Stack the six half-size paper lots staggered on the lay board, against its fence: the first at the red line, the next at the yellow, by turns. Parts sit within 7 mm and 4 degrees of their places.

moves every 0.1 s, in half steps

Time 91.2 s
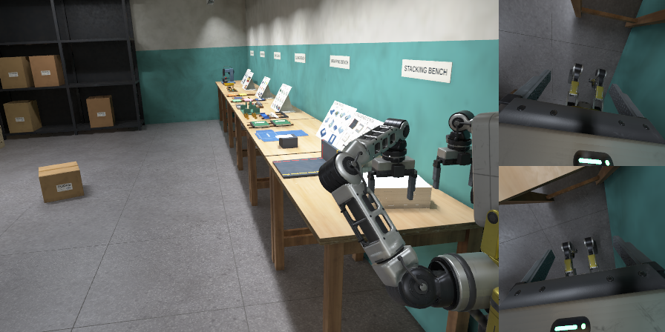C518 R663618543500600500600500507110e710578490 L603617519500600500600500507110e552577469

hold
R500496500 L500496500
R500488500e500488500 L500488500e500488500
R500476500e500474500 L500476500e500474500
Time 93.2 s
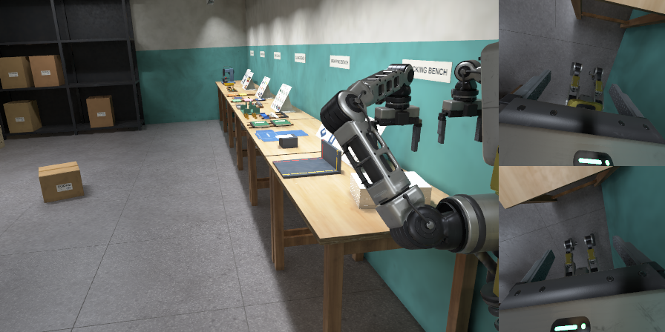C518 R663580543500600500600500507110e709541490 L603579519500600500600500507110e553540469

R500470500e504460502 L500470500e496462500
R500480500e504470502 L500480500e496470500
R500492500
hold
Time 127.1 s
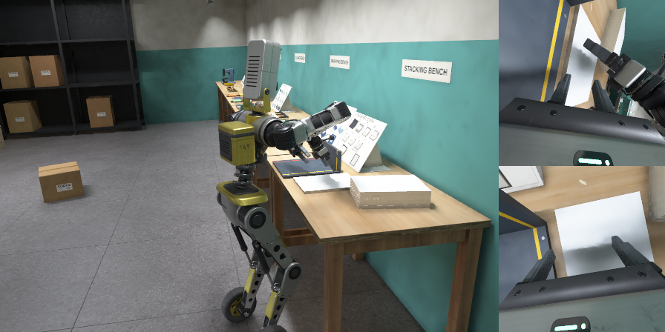C518 R601659726550586501515492401107e596575667 L575652747555550433509417445041e474640786

R503546510 L501512514500498498500
R502554508 L501512512
R500548504 L502508506
R500534502500500500495 L502502500
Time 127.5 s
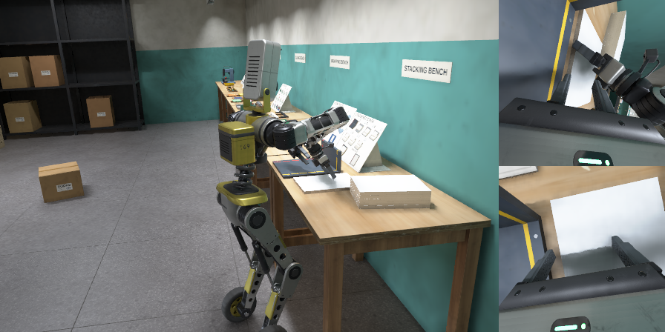C518 R601669728550586500515492401107e595581671 L575654749556550434508417445041e473640786

R500526498 L500500496
R502524494500500500495 L500500496
R502524492498500500495 L502502496
R502526492 L504502496
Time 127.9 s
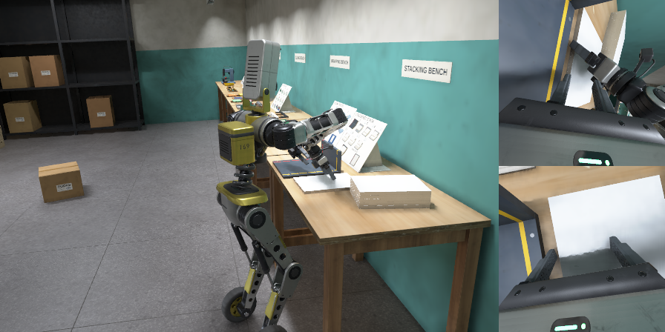C518 R601671727552585498514489402097e594583673 L575654749556550434508417445041e473640786

R502526494502500504495 L504500496
R502524496504500504495 L502500496
R500524498
R500524498506500504495 L502502498
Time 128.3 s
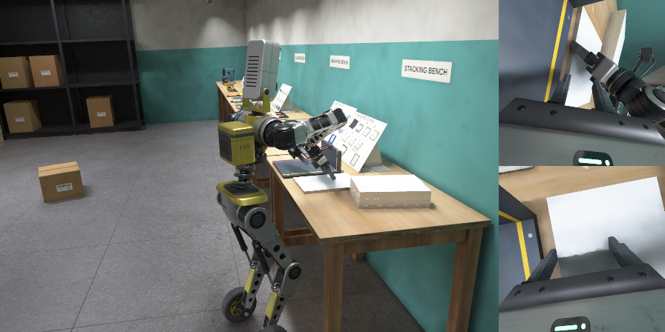C518 R601671727553585497514488402095e594583673 L575654748556550434508417445041e474640785

R502522498512500505495 L504500496
R502518498520500507500 L504500496
R502514498529500508500 L504500496
R502514498534500508500 L504502496
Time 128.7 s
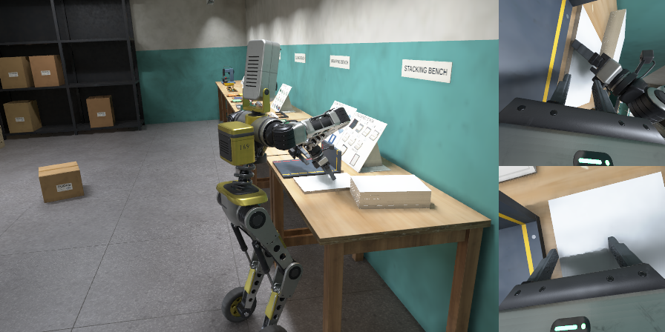C518 R601670727551586507514499401094e596582670 L575653747556550434508417445041e474641785

R502514498536498508504 L508506492
R500514500537498510500 L515512485
R500516500537498510504 L521518481
R500516500539498510500 L525520477
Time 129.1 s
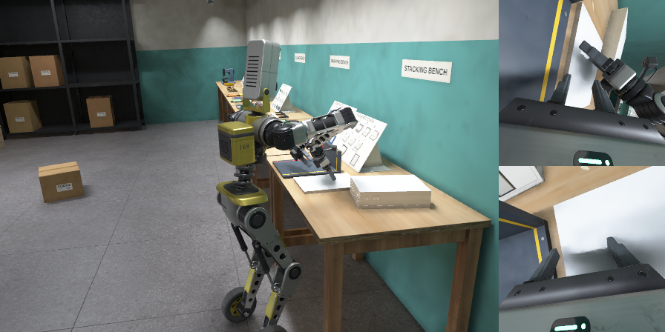C518 R601667726549584524514520403090e601581660 L578656743556550434508417445041e476643784

R500518500541498510504 L528526468
R500520500539498510500 L534532462
R500524502529498508504 L542536456
L544536454500500502493
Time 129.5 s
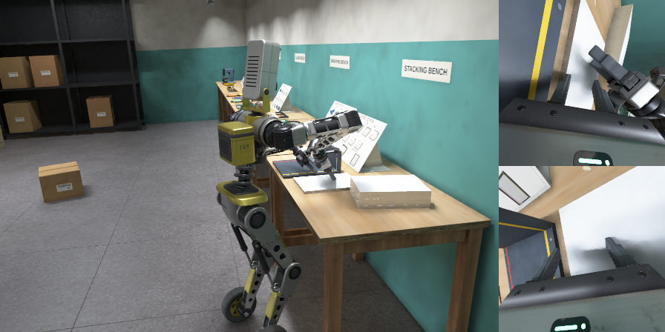C518 R602665725547579539514537408084e604582651 L585663734556550433508417445039e483647779

R500530506510498507504 L538534458
L532530466
R500530504506498508504 L523520477
L513510489500498500466
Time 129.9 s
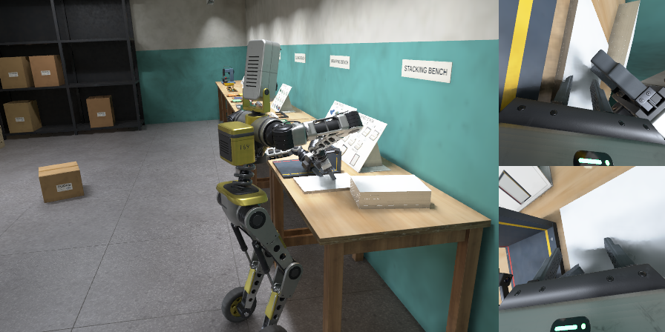C518 R602665725546579540514538409080e605583650 L591668727555550434509417444019e490651774

R500530502506500506504
L502502500
R500530500504500506504
L502500500
